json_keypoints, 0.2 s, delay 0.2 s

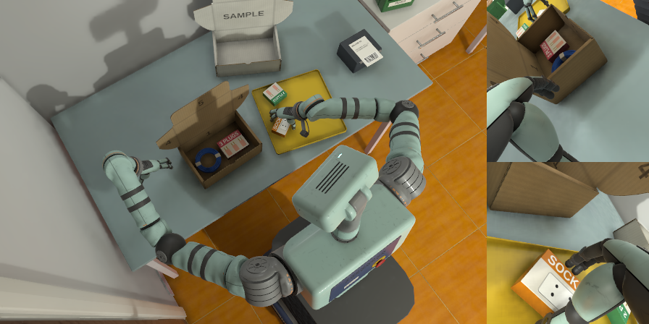R 513 -176 808, 0 0 -100, 87 50 0, 71, tips 13 -2 105, 17 82 106, 3 81 105. L 572 320 897, -7 17 -98, -7 98 18, 81, tips 13 27 93, 18 -106 94, 4 -105 95. Base. Camera 23 306 2256, 29 -18 -94, -58 -82 -2
{"right": {"points": [512.9, -175.7, 928.0, 473.3, -198.1, 808.0, 552.4, -152.9, 808.0], "thumb": [12.7, -2.5, 104.8], "index": [17.4, 81.7, 105.8], "middle": [3.4, 80.7, 105.4]}, "left": {"points": [580.9, 299.6, 1014.8, 568.8, 369.5, 905.7, 576.2, 270.8, 888.0], "thumb": [13.1, 26.5, 92.9], "index": [17.9, -105.5, 93.8], "middle": [3.8, -105.1, 95.4]}, "base": [0.0, 0.0, 0.000]}

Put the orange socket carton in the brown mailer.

{"right": {"points": [512.7, -176.3, 921.4, 478.3, -195.9, 801.3, 547.5, -156.3, 801.5], "thumb": [12.8, 3.4, 104.5], "index": [17.4, 76.1, 105.4], "middle": [3.4, 75.2, 105.4]}, "left": {"points": [580.8, 299.8, 1014.9, 568.7, 369.6, 905.7, 576.1, 270.8, 888.1], "thumb": [13.0, 26.4, 92.9], "index": [18.1, -104.9, 93.8], "middle": [3.7, -105.3, 95.3]}, "base": [0.1, -0.1, 0.000]}
